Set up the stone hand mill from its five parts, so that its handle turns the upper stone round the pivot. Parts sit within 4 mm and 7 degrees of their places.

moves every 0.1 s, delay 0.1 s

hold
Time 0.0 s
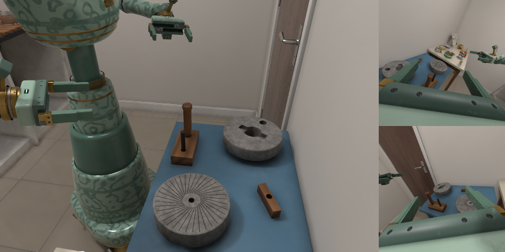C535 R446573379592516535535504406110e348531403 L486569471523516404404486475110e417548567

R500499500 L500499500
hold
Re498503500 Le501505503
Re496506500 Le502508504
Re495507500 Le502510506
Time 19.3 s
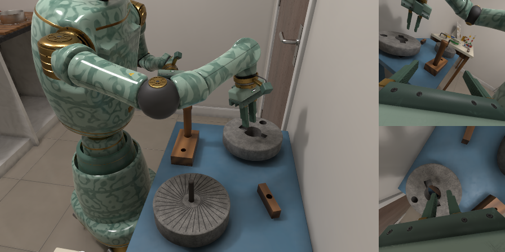C535 R547622425514599492425505434024e483573379 L487621471522517404405483475110e437627583

R511520516507510509500
R505518508506507507500
R501512503504504504500
R499505501
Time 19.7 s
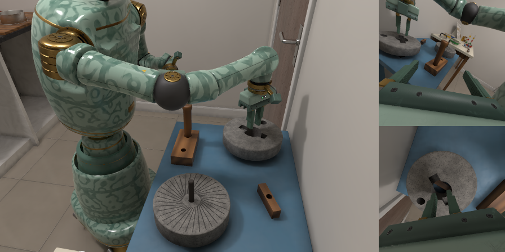C535 R551629431500600499417500444024e489576393 L487620471522517404405483475110e437628583

R499501500
hold
hold
R500506500
R500512500
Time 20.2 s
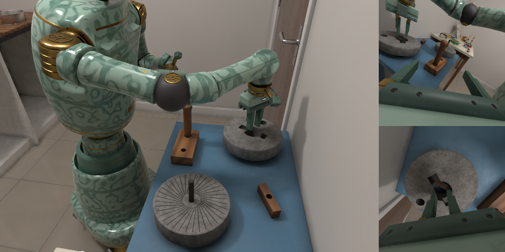C535 R551630431500600500417500445024e489577394 L487620471522517404405483475110e437627583

R500514500
R500513500
R500512500
R499512500
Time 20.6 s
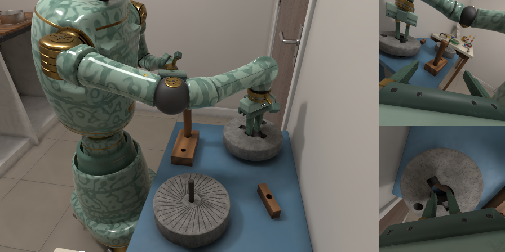C535 R551636431500600500417500445024e488580394 L487620471522517404405483475110e437627583

R499511500
R500509500
R500505500
hold
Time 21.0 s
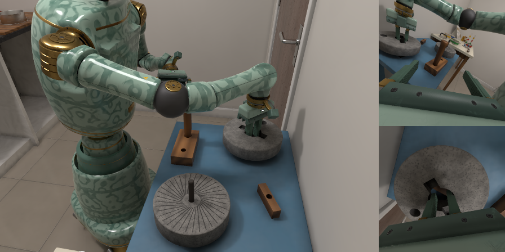C535 R551641431500600500417500445024e488583395 L487620471522517404405483475110e437627583

hold
R500499500500500500523
R500498501
hold
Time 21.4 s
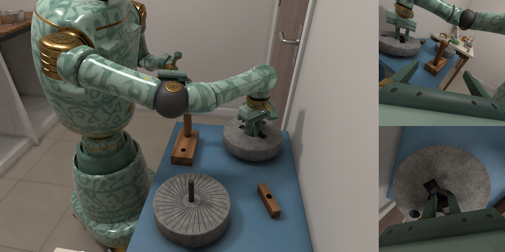C535 R551641431500600500417500444034e488583395 L487620471522517404405483475110e437627583

R499496500
R499493500
R499489500
R499482500
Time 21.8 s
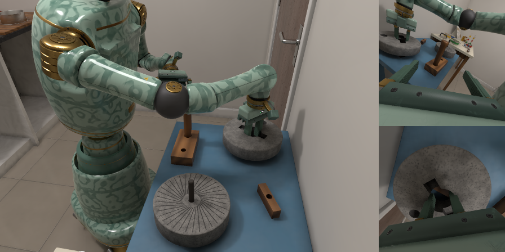C535 R551641431500600500417500444034e488583395 L488621471522517404405483475110e437628583

R499474500
R497462497500497499500
R492457492500494499500
R483459480500493500500
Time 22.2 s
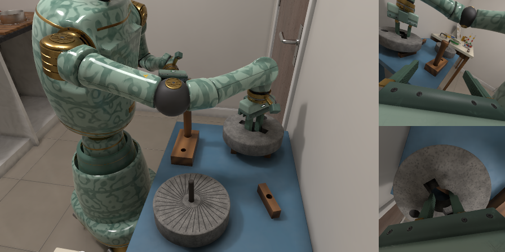C535 R551634430500600500419500442034e488579393 L488620471522517404405483475110e437628583

R475463470500493500500
R471467463500492500500
R470469462500492499500
R469472462500493499500
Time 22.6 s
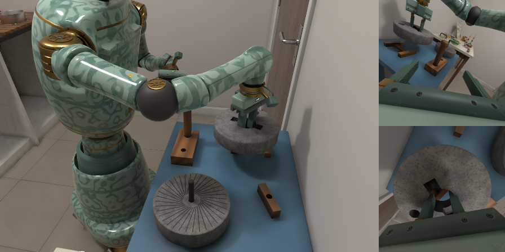C535 R541623416500600500427500432034e482573378 L488620471522517404405483475110e437627583

R469473462500493500500
R469474461500493500500
R468476460500493500500
R468477459500492500500
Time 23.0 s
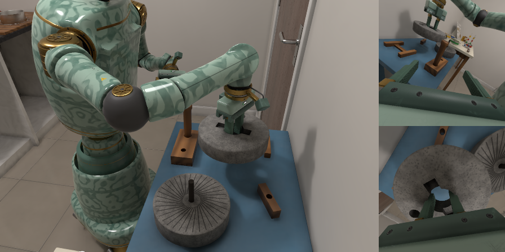C535 R528616399500600500435500424034e469568362 L488621471522517404405483475110e437627583

R467480460500493500500
R468481460500493500500
R468483460500493500500
R468485460499493499500
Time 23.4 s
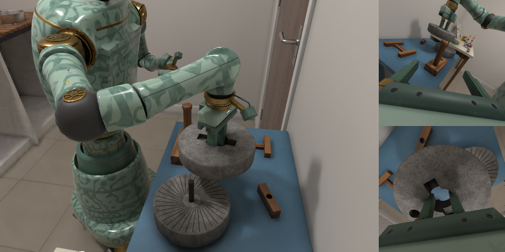C535 R515612382500600500446500416034e452565350 L488621471522517404405483475110e437627583

R470487464499494499500
R474488468500495500500
R479489475500496500500
R485489482
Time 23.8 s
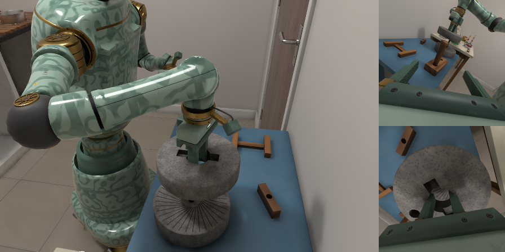C535 R503611366500600500455500411034e436563344 L488621471522517404405483475110e437627583

R490489489500499500500
R494489495
hold
hold
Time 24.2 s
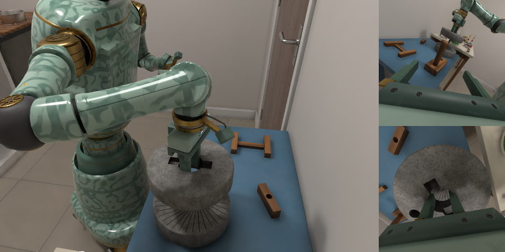C535 R500611361499600501457500410034e430563343 L488621471522517404405483475110e437627583

R499489502499500499500
hold
hold
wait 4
R499490502
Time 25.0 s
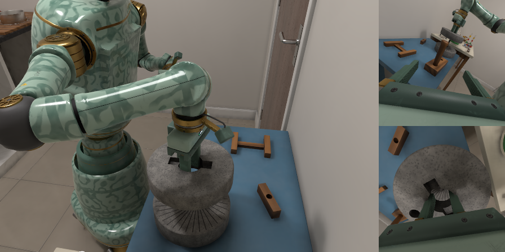C535 R500611361500600500457500410034e430563343 L488621471522517404405483475110e437627583

R499497502
R499506502
R498515502
R498518501
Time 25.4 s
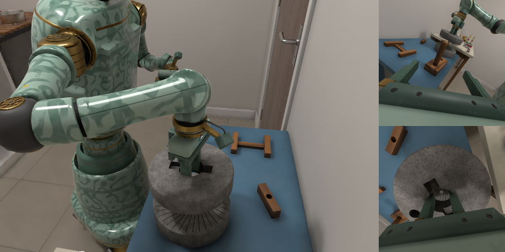C535 R500616362500600500457500410034e430564343 L488621471522517404405483475110e437627583

R497518501
R498515502
R498509502
R498503502
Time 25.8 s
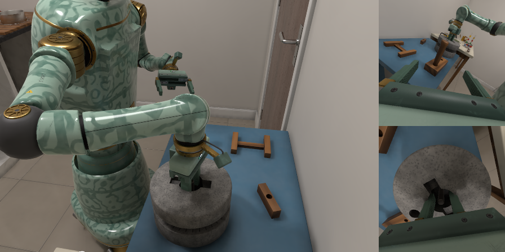C535 R500628362500600500456500410034e429568343 L488621471522517404405483475110e437627583

R498496501
R499492501
hold
hold
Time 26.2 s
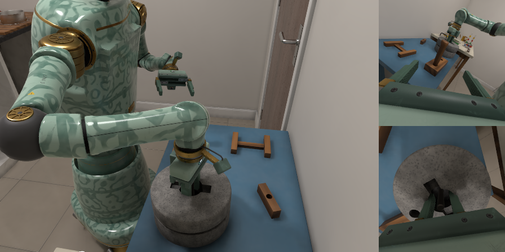C535 R500631362500600500457500410034e430569343 L488621471522517404405483475110e437627583

R498489502
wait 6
R499492502
R500494503
R500496503
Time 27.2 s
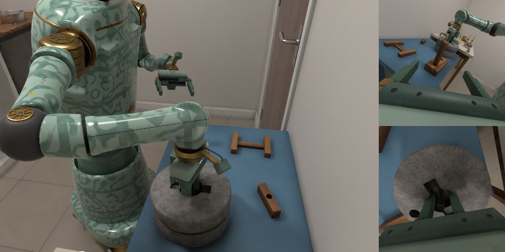C535 R500632362500600500457500410034e430569343 L488621471522517404405483475110e437627583

R499496502
R499497501
R498500501
hold
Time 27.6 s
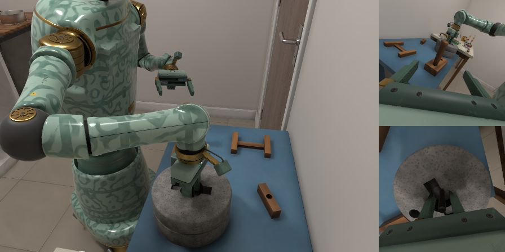C535 R500633362500600500457500410034e430569343 L487620471522517404405483475110e437627583

R498501501
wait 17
R498501501500500500490
R498501501500500500490
hold
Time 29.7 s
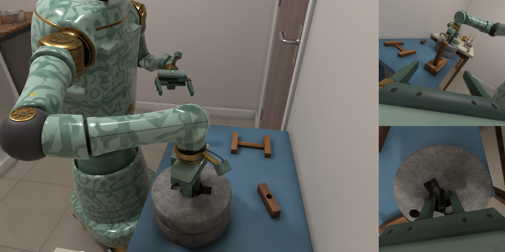C535 R500633362500600500457500410029e430570343 L487620471522517404405483475110e437627583

hold
R499496500
R499485501
R499474501
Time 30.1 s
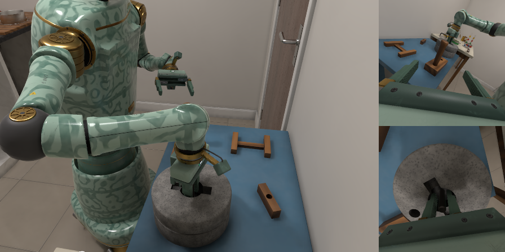C535 R500633362500600500457500410024e430569343 L487620471522517404405483475110e437627583

R500468500499502500503
R504469500497506498500
R512476502495511496500
R522486504493514495500
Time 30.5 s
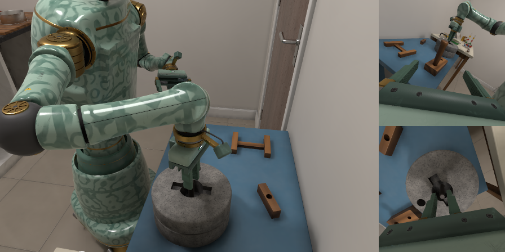C535 R501621362502600498453499412024e430566343 L487620471522516404405483475110e437627583

R531498506493516495503
R537505507493516495500
R539508507492516494500
R539509507492516494500
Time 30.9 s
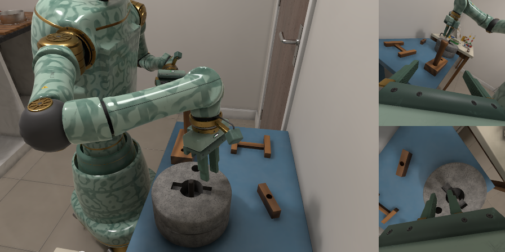C535 R513618365508599487434495425027e441567346 L487620471522517404405483475110e437627583

R539510508492516494500
R539510508492516494500
R539509508492516494500e537502524
R539509508492516494500e537496527
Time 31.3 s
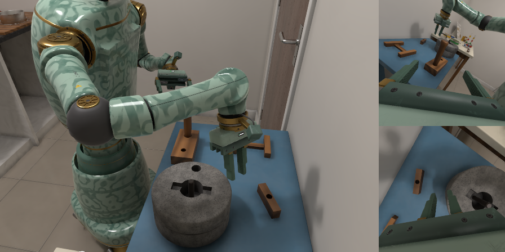C535 R530622368511596473418493443027e458570354 L487620471522517404405483475110e437628583

R538509507492516494500e536494530
R534512506492515494500e534496531
R527516504492514494500e527501528
R517518502494513494500e519504522
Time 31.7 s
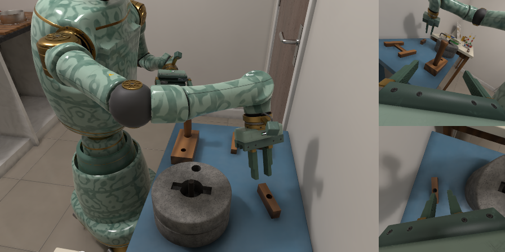C535 R546627371511591460406495465027e473568366 L487620471522517404405483475110e437627583

R508517501495510496500e512503516
R503513500497506497500e507501510
R501507500498503498500e503499504
Re501498501
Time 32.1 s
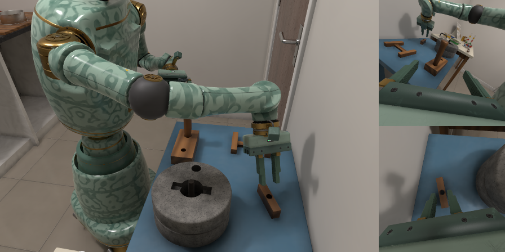C535 R551634372509587452402499480027e479569374 L487620471522516404405483475110e437627583

hold
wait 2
R499500500
hold
hold
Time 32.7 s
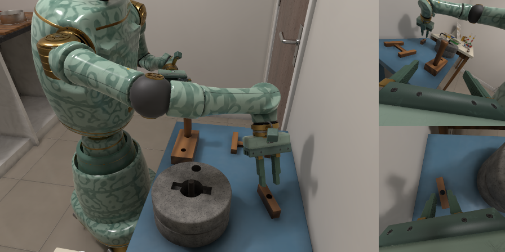C535 R551634372510586451402500481027e480569374 L487620471522517404405483475110e437627583

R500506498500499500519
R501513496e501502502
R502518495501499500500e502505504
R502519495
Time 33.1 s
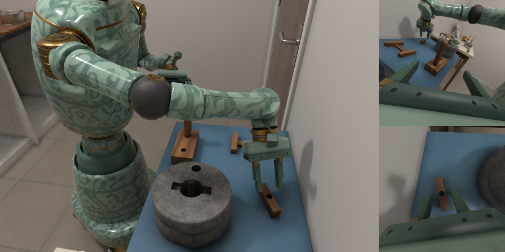C535 R552638370510587451402500480046e480570375 L487620471522517404405483475110e437627583

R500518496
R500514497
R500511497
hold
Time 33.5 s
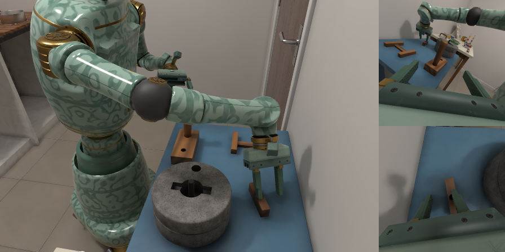C535 R552642369510587451402500479046e480573376 L487620472522516404405483475110e437627583

hold
hold
R494501500
R487493503
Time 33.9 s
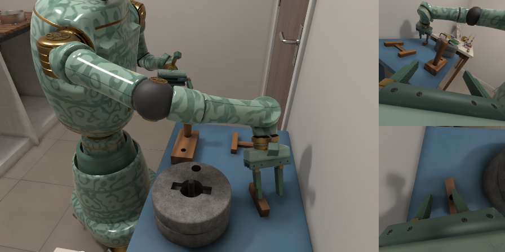C535 R552643369509587451402499479046e481573377 L487620472522516404405483475110e437627583

R485485506
R486479506500500498500
R491485505
R496494502
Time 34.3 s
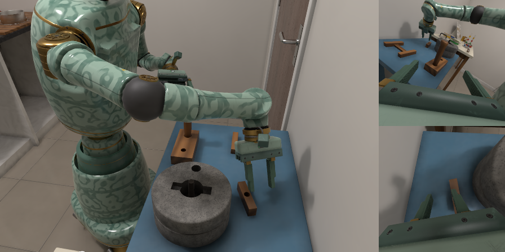C535 R546637371511587451402501479046e477568371 L487620471522516404405483475110e437627583

hold
R499499500
hold
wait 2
R491497502501501500500
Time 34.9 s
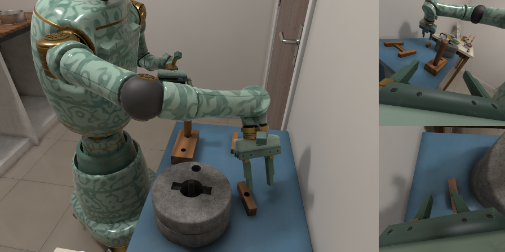C535 R545636372511587451402501479046e476567370 L487620471522517404405483475110e437627583

R482494503501502500500
R479493503501502500500
R483494503501502501500
R491496502500502501500
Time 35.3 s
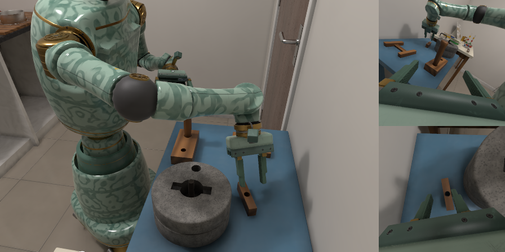C535 R539634373510587452402501481046e473565366 L487620471522516404405483475110e437627583

R496499501
hold
hold
hold
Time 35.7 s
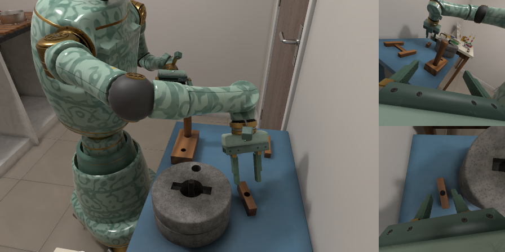C535 R537634373508587452401500483046e472564365 L487620471522517404405483475110e437627583

hold
R500506499
R500514497
R501520496
R501521495501500500500
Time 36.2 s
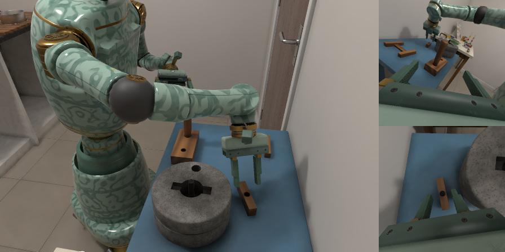C535 R537637372508587452401500483046e472566365 L487620471522517404405483475110e437627583

R500519496
R500515497
R500508499
hold
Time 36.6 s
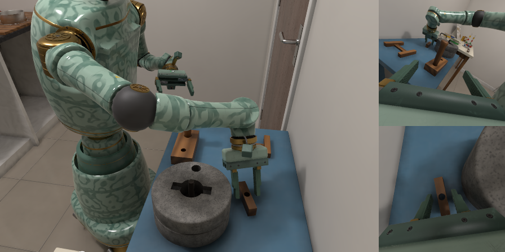C535 R538645371508588453401500483046e472571366 L487620471522517404405483475110e437627583

hold
hold
R499499500500500500460
R499499500500500500460
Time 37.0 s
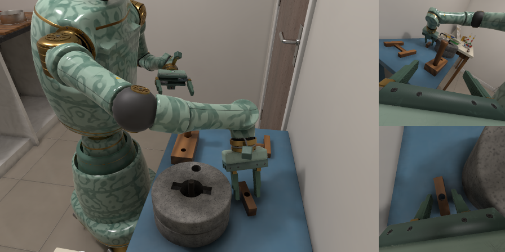C535 R538646371508588453401500483041e472572366 L487620471522516404405483475110e437627583

R500500500500500500475
R500500500
R500495500500499500500
R500486500500498500500
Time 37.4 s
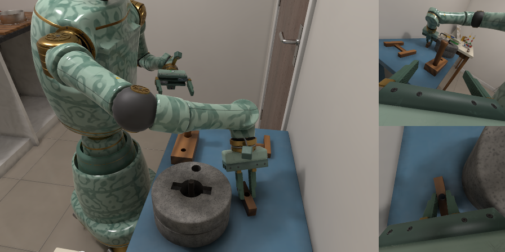C535 R538645371508588453401500483021e472572366 L487620471522517404405483475110e437627583

R500472499500494500500
R501460498500488500500
R502455495500485500500
R503457491499483500500
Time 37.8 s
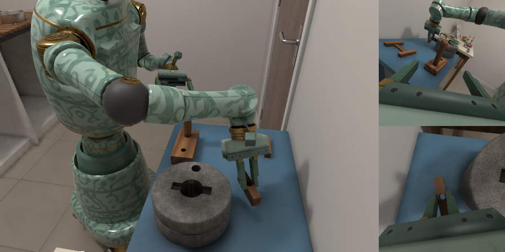C535 R538632370514588454404500471021e470565363 L487620471522516404405483475110e437627583

R504464487499482500500
R504471483500482499500
R503479482500482499500
R500485484500482500500
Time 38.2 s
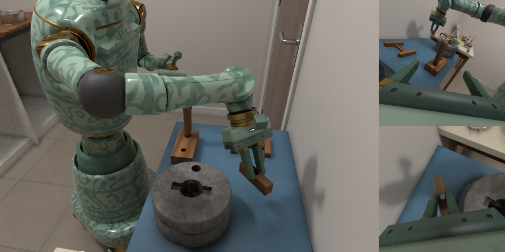C535 R540618364526587459415500447021e462558357 L487620471522516404405483475110e437627583

R494489487500482500500
R487490490500482499500
R478489493500482499500
R470489497500482500500
